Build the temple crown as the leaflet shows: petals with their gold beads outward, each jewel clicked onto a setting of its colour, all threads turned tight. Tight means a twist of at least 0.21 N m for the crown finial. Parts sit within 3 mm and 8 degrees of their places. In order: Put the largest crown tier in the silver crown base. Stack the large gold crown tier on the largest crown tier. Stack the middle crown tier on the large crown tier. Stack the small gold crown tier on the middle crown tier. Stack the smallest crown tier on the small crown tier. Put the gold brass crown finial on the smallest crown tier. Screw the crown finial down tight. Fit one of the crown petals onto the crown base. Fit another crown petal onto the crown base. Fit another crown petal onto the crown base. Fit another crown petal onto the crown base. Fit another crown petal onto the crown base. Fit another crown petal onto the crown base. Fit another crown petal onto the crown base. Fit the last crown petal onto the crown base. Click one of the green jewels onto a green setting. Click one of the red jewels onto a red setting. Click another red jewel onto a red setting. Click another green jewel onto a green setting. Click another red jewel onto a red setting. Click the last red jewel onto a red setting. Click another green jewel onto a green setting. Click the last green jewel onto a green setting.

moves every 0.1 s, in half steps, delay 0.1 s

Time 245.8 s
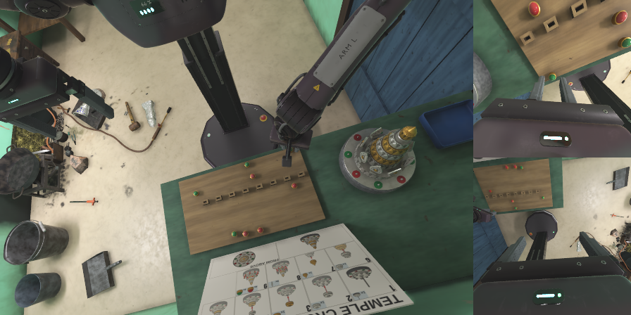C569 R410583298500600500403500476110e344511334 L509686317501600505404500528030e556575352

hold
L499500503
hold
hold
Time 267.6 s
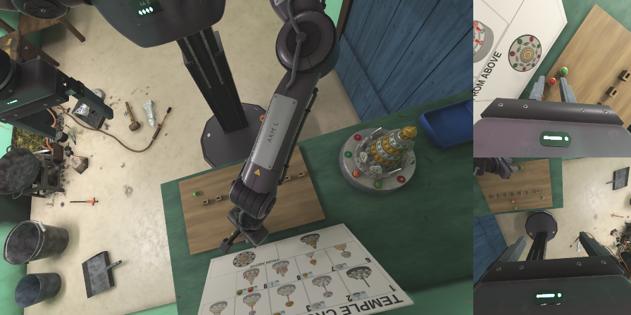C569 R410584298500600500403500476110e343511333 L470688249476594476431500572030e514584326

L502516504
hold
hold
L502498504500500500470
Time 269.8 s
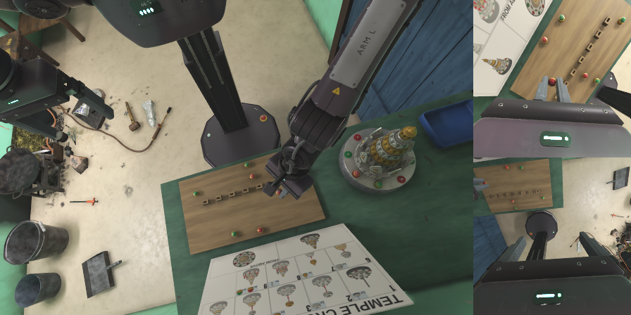C569 R410584298500600500403500476110e344511334 L502664281474594477434501575017e558565352

L578466566501504502500
L578470566501504502500
L580472565502504499500
L581474562502504499500
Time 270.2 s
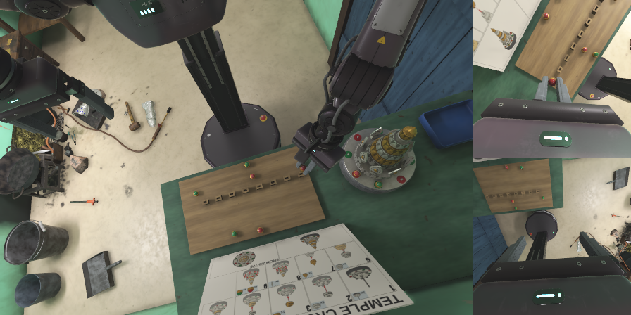C569 R411583298500600500403500476110e344511334 L519657295473594478436500577017e568561372

L583476559500504500500
L585478558500504500500
L587482557
L589486551502504499500
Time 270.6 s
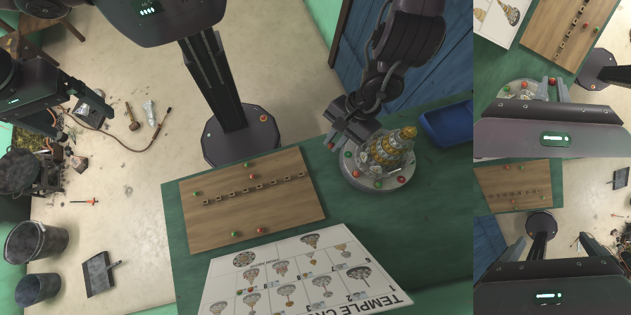C569 R411583298500600500403500476110e344511334 L538652308473594478438500578017e571561392

L591490548
L593494542500504500500
L596500539
L598506534500502500500
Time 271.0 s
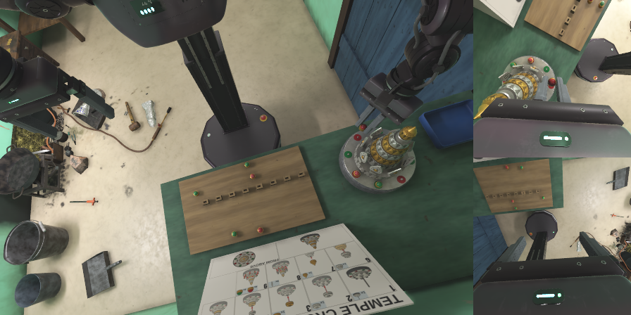C569 R411583298500600500403500476110e344511333 L559651317472594479440500580017e571562402

L597514527502502499500
L597524518501502497500e502492477
L591538508499502498500
L582550494499502498500
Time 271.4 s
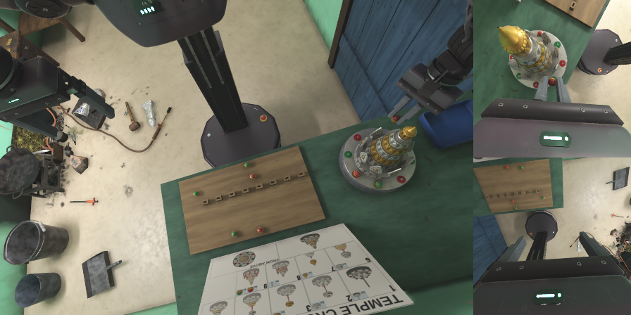C569 R411583298500600500403500476110e344511333 L581657321471594480442500581017e571562398

L560570485
L537580477499502498500
L512574480
L495558487499502498500
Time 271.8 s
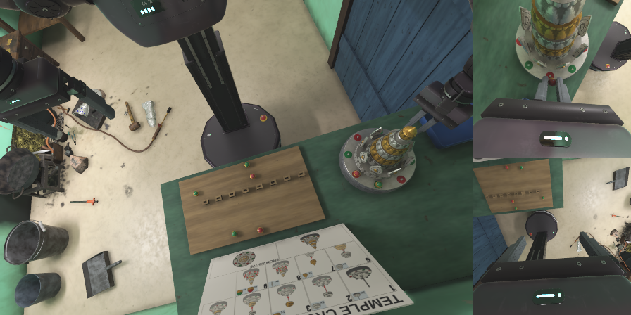C569 R411584298500600500403500476110e344511333 L591673317471594481443500582017e570566383

L490536494
L493520499
L496508502
hold
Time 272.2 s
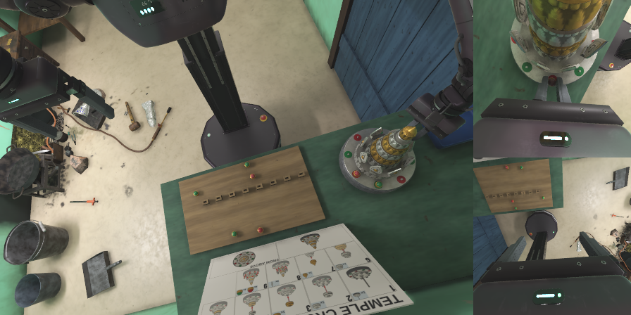C569 R411583298500600500403500476110e343511334 L590679316472594480443500582017e569569380

hold
hold
hold
hold
L495496503
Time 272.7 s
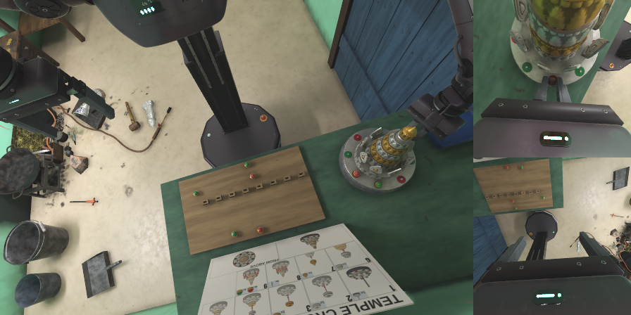C569 R411583298500600500403500476110e344511333 L590679316472594480443500582017e569569379

L494496501
hold
hold
hold
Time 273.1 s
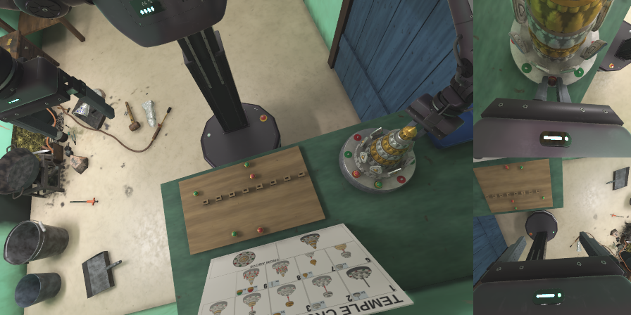C569 R411583298500600500403500476110e344511333 L589679316472594480443500582017e569569380

L497502504
L497508504
L496512502
L496512502
L498512501
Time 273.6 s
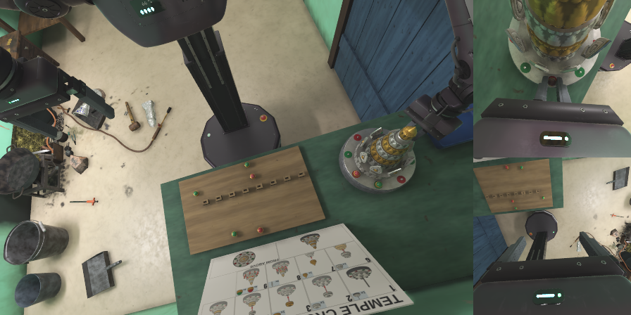C569 R411583298500600500403500476110e344511333 L589681316471594481443500582017e569570379

L498512501
hold
hold
L498506501
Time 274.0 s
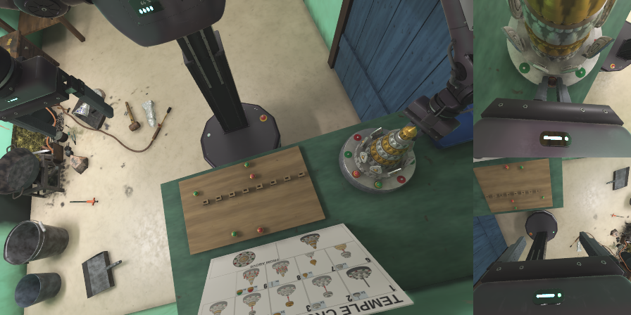C569 R410583299500600500403500476110e344511333 L589682316472594480443500582017e569571378

L498502501
L498498501
L498494501
L498492501
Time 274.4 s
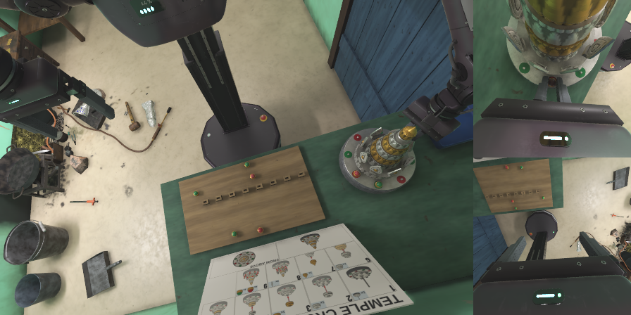C569 R411584298500600500403500476110e344511333 L589682316471594481443500582017e569570378

hold
hold
L498492501500500500510
L498492501500500500508
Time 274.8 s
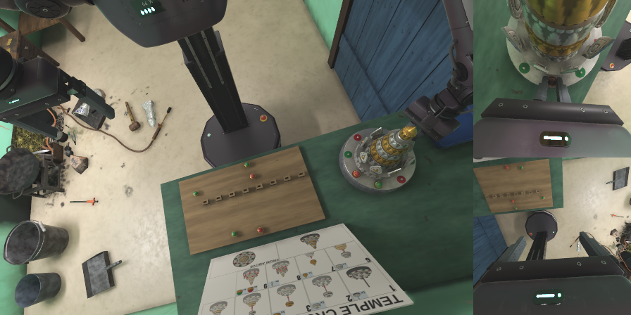C569 R411583298500600500403500476110e343511334 L589682316471594481444499583017e569570378

hold
hold
hold
hold
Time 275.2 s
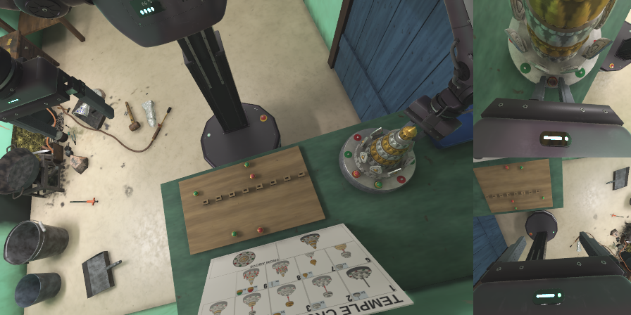C569 R410583298500600500403500476110e343511333 L589681316471594481443500582025e569570379

L500488504
L506466508
L504444521
L490428539500498500500
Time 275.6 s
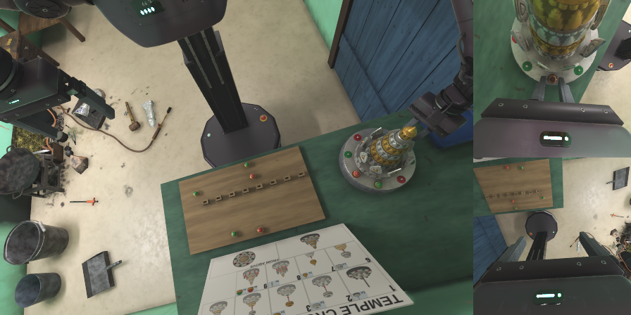C569 R411584298500600500403500476110e344511333 L591675317472594481443500582025e570567383

L465428547
L432440543500498500500
L406456532500498500500
L394470520
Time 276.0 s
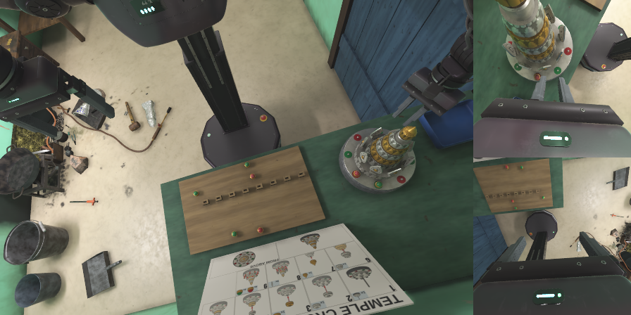C569 R411583299500600500403500476110e344511333 L578662326472594480442500581025e571563403

L389480507501498502500
L388488496501496502500
L388494487
L389498480500498500500
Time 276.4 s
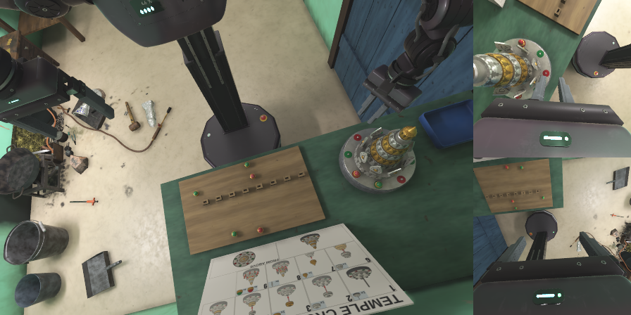C569 R411583298500600500403500476110e344511333 L554659325472594480440500580025e570563408

L392500472500496500506
L393504467e507496443
L395506461500498500500e507492425
L398508458500496500500e501494410
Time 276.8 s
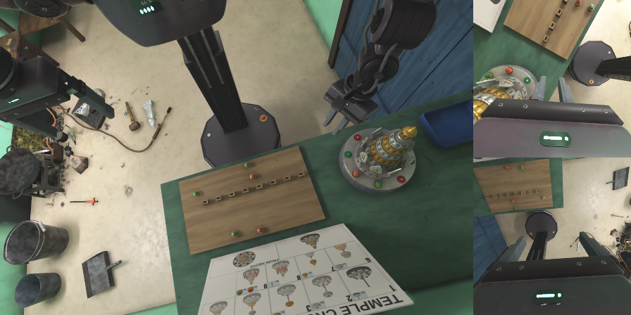C569 R411583298500600500403500476110e344511333 L531660318473594479438500579031e571563396

L400510452498496501500e494496400
L402512449498496501500
L407512444
L408514439500496500500
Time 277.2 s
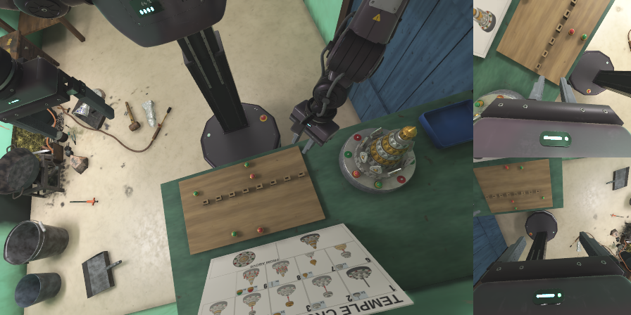C569 R411583298500600500403500476110e344511333 L510663306474594478436500577031e568563374

L411516435
L414516432498496501500
L419518429e441516405
L423518427500498500500
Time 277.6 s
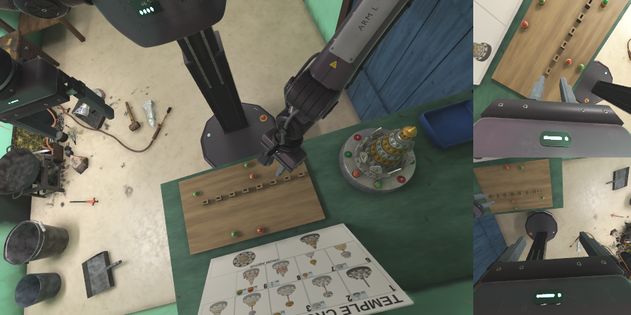C569 R410583298500600500403500476110e344511333 L491668291474594478434500575031e557566351

L426520425500498500500
L429522422497496499500
L432522418497496499500
L436524418
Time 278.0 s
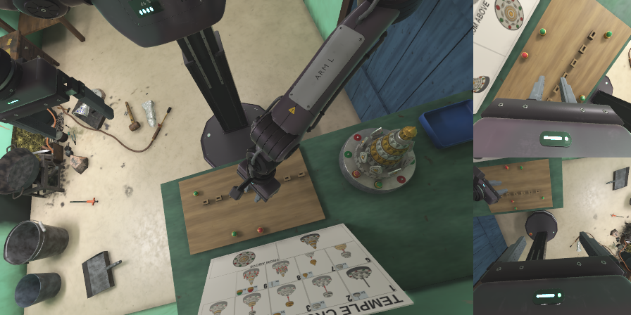C569 R410584298500600500403500476110e344511333 L475673273475594477432500574031e540572335

L441528415500498500500
L447530413
L457532423498498501500
L471536443
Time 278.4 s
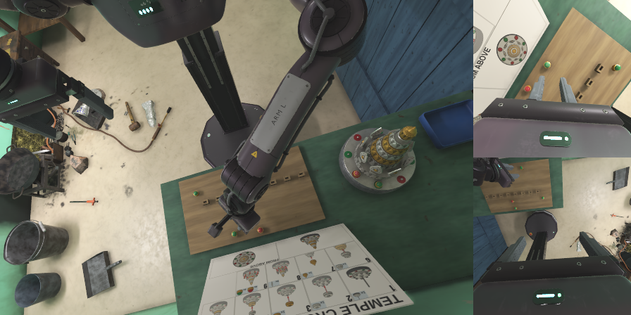C569 R410584298500600500403500476110e344511333 L463680254475594477431499573031e518579325

L485532465
L497522486
L504512500
hold
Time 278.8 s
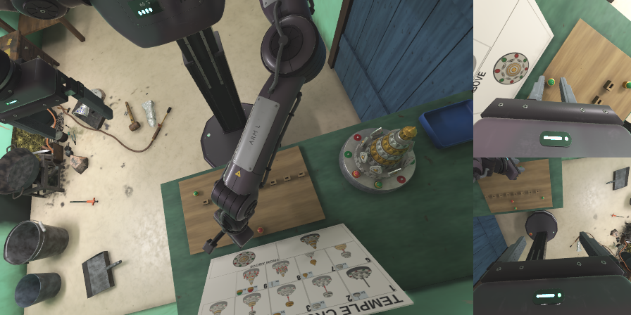C569 R410583298500600500403500476110e344510333 L460686249475594477431499573031e509583324

hold
hold
hold
hold
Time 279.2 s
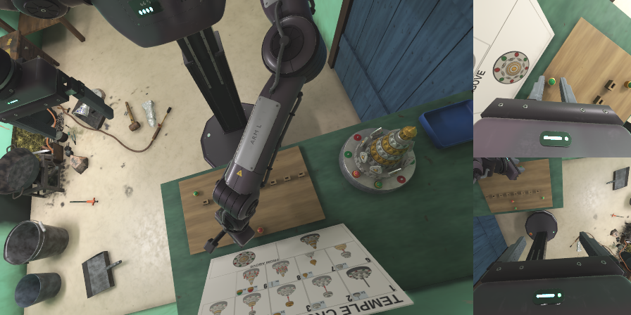C569 R410584298500600500403500476110e343511333 L460686249475594477431500573031e509583324

hold
L506500504
L507500505
hold
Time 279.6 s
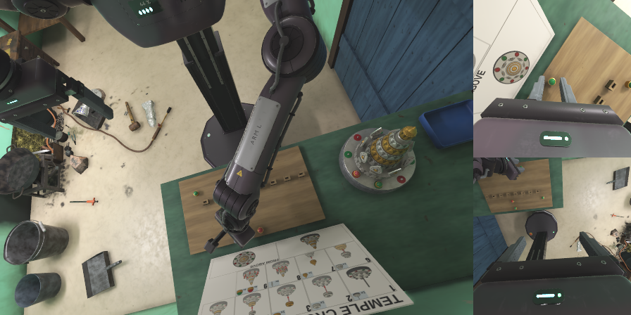C569 R410584298500600500403500476110e343511333 L461686249475594477431500573031e509583324

hold
hold
L503508505
L503518505
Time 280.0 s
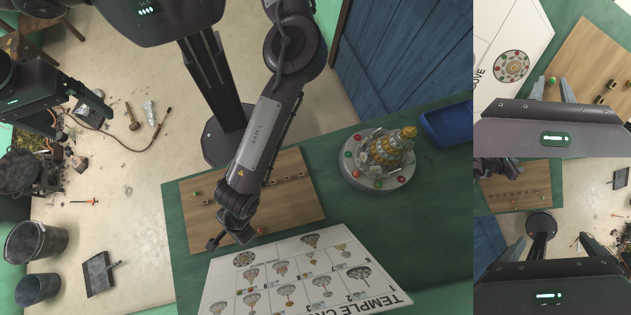C569 R410584298500600500403500476110e343511333 L461687249475594477431500573031e509584324

L503520505
L502514504
L504506503
hold
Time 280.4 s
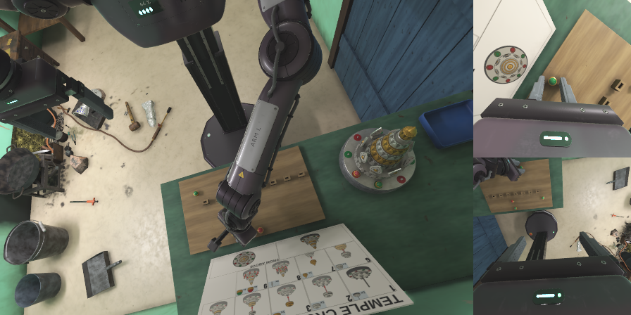C569 R410584298500600500403500476110e343511333 L461690250475594477431500573031e507586325

L502498504
L502498504500498500470
hold
hold
hold
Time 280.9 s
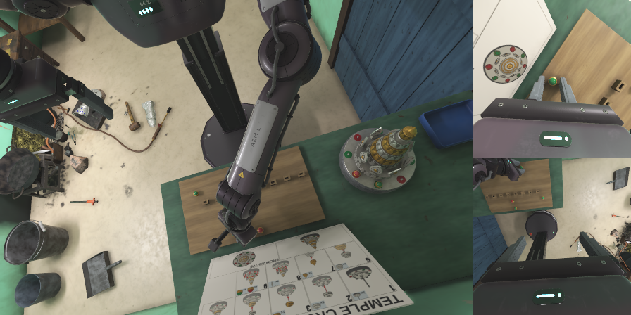C569 R410584298500600500403500476110e343511333 L461690249475594477431500572019e507586325

hold
hold
L503486505
L507466510
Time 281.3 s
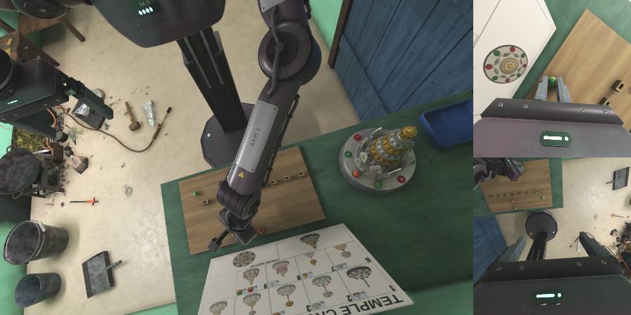C569 R410584298500600500403500476110e343511333 L461690250475594476431500572017e508585325

L522446520500496500500
L540430536500494500500
L556426548500492500500
L565432557500492500500
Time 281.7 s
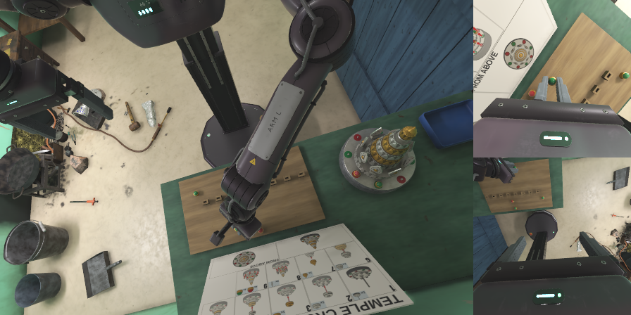C569 R410584298500600500403500476110e343511333 L469676256477594475428501569016e526576327

L571440560501492502500
L575446563503490501500
L576452562502488499500e576464553
L577458564500488500500e574464561
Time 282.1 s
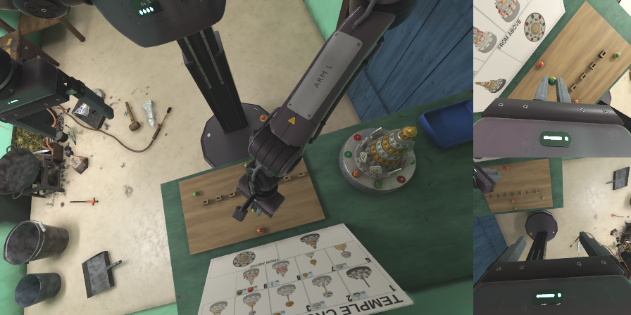C569 R410584298500600500403500476110e343511333 L485664269479594473422500563016e546568339

L580462565500488500500e568476569
L583466566502488499500e562484574
L583470566502486499500e559484580
L584474568501486502500e551486587
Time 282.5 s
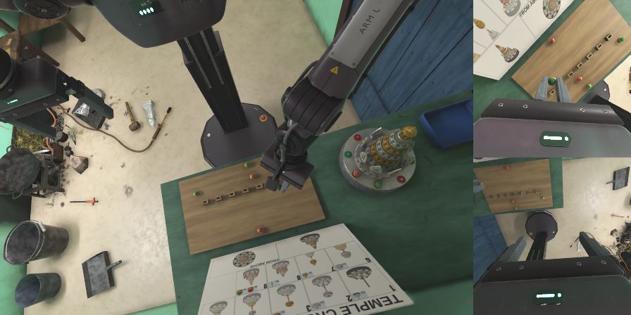C569 R410583298500600500403500476110e344511334 L503656283481594471417500555016e561563356

L585478567501486502500e549488592
L584482565500484500500e538494593
L584484565502484499500e527496594
L586488564502486499500
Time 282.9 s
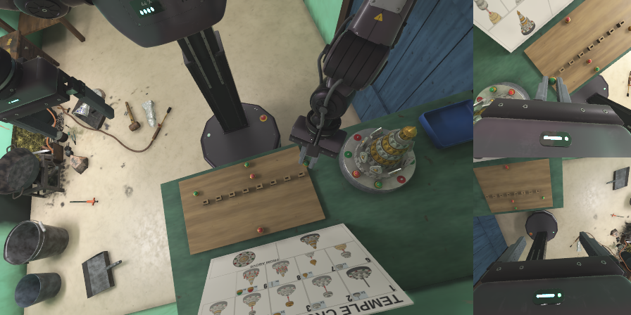C569 R411583298500600500403500476110e344511333 L522652297484594469411500545016e569561378

L588492563500486500500
L588496563500486500500
L587500561500486500500
L589506560500486500500
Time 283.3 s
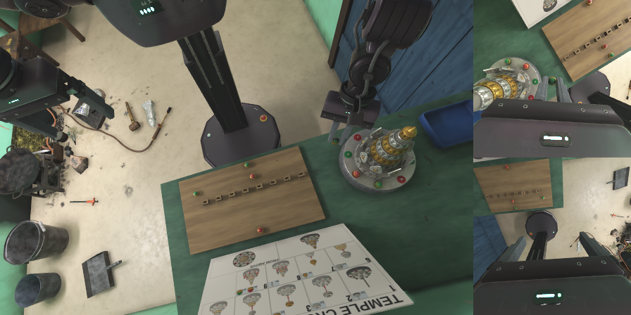C569 R411583298500600500403500476110e344511333 L541651311487594468406500535016e571563401

L590512558502486499500
L588520554502488499500
L587530548499490498500
L587542543499490498500
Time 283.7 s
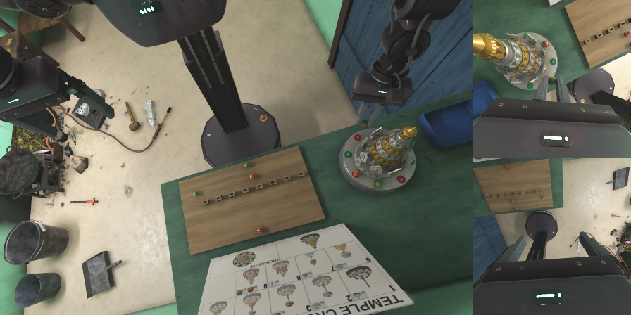C569 R411583298500600500403500476110e344511333 L561656322490594467404500527016e569563415

L579556532500490500500
L564572515500490500500
L542576499499492498500
L520566490499494498500
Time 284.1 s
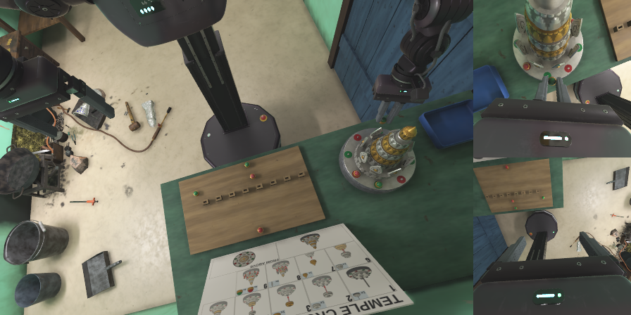C569 R411583298500600500403500476110e344511333 L576671326493594466402499520016e569564411

L504548491
L498528496499498498500
L496512502
L498502501
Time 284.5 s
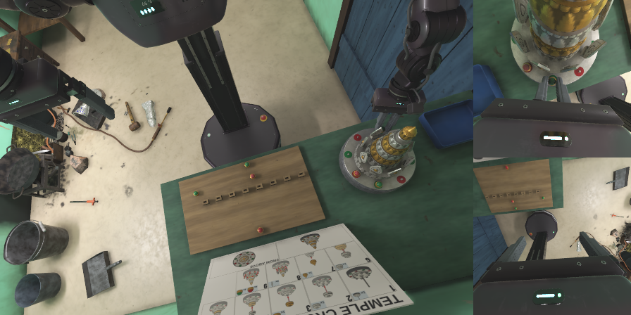C569 R411583298500600500403500476110e344511333 L577679325494594466402500518016e570565406

hold
hold
hold
hold
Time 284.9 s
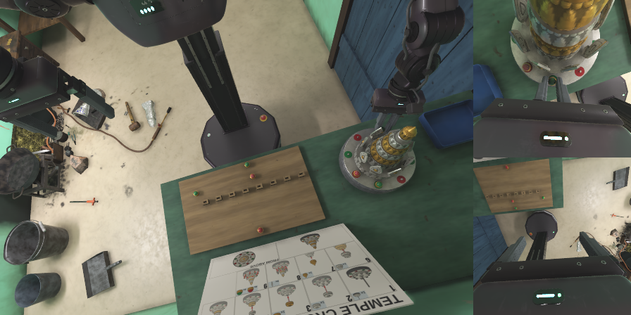C569 R411583298500600500403500476110e344511333 L577679325494594466402500518016e570565405

hold
L493496499
hold
hold
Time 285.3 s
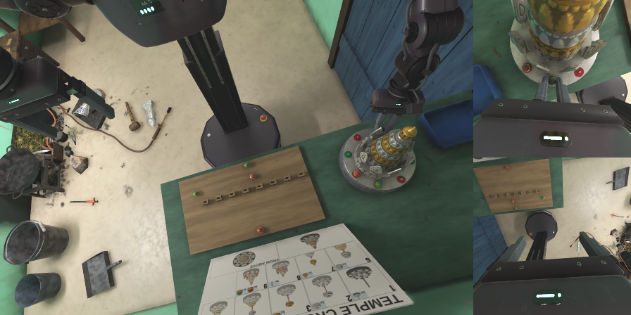C569 R411583298500600500403500476110e344511333 L576679324494594466402500518016e570565405

hold
L499504503
L497510504
L497512504
L496512502
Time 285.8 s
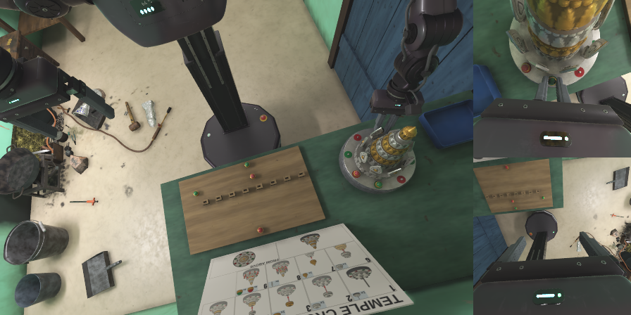C569 R411583298500600500403500476110e344511333 L576681324494594466402500518016e571566404

L496514502
L498512501
L498514501
hold
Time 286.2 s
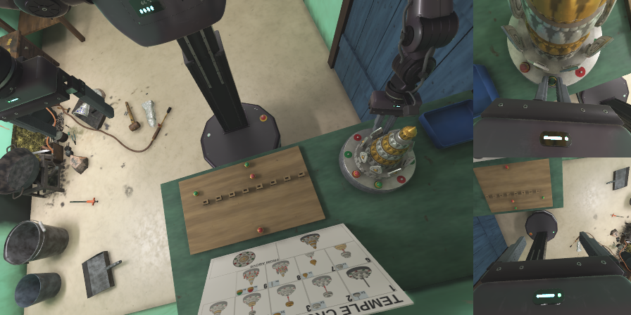C569 R410583299500600500403500476110e344511333 L576682325494594465402500518016e571566403

L498508501
L498504501
L498498501
L498494501
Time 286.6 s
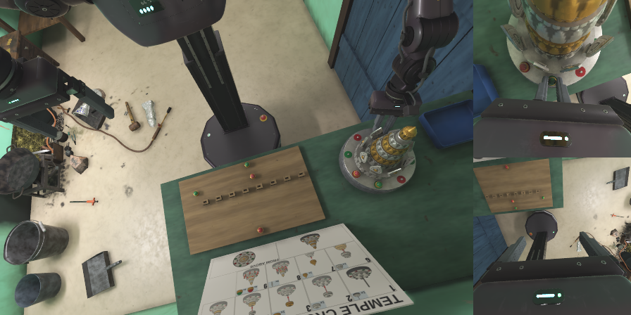C569 R411584298500600500403500476110e344511333 L576682325494594466402500518016e571566404

hold
hold
L497494499500500500510
L497494499500500500508
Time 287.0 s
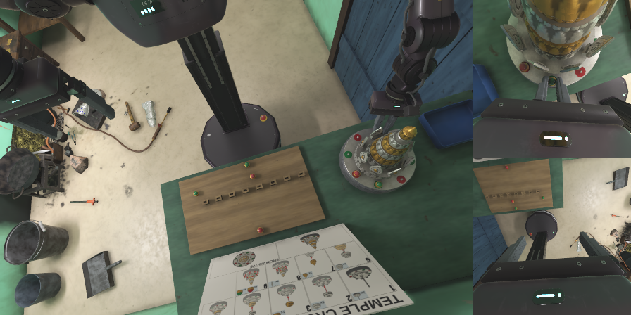C569 R411583298500600500403500476110e344511333 L576682325493594466402500518016e571566404

hold
hold
L498494505
L498476510
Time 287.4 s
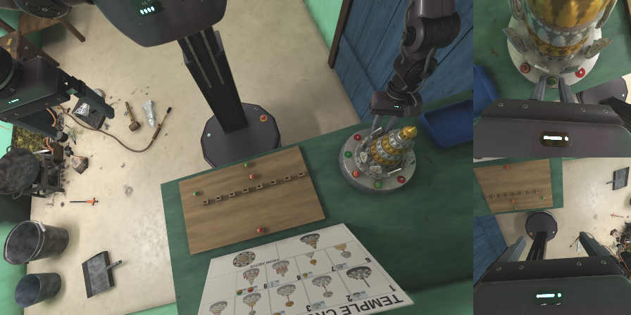C569 R411583298500600500403500476110e344511333 L576681324493594466402500518024e571566404

L495456516
L477444521500498500500
L453442522
L424452505500498500500
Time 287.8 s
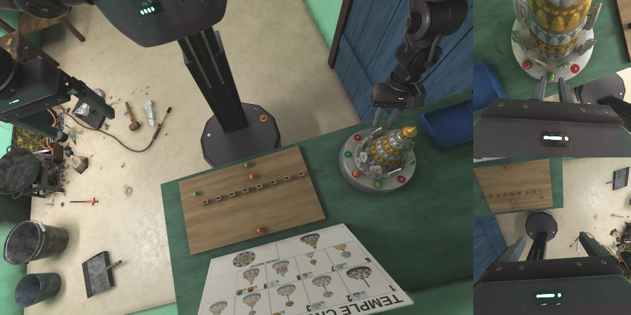C569 R411583298500600500403500476110e344511333 L573672328494594466402500517024e569563414

L403466486500496500500
L397478469
L399488459502498499500
L402494453502496499500
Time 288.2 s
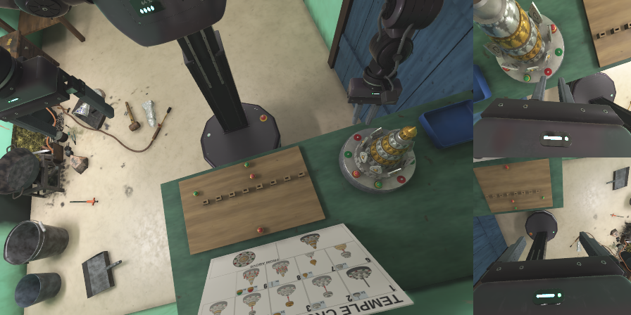C569 R410583298500600500403500476110e344511333 L553665323495594466401500515024e570564410

Re500500500 L404498448500496500506e510504410
L407500444498496501500e505500394
L411500440500496500500
L410506438500496500500
